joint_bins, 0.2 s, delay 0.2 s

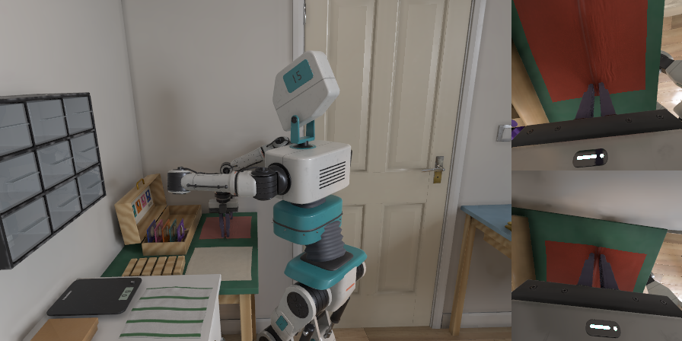R joints 95 -2 -122 53 -66 68 -86, 557 -15 13, 0 0 -100, -71 -70 0, 13. L joints 90 34 -106 108 84 -74 29, 416 127 13, 1 0 -100, -71 -70 0, 13. Torso joints 336. Base. Camera -696 998 700, 69 -67 -27, -70 -71 -3

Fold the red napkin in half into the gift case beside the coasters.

128 128 128 129 128 128 129 13 128 128 128 129 128 128 129 12 128 128 128 128
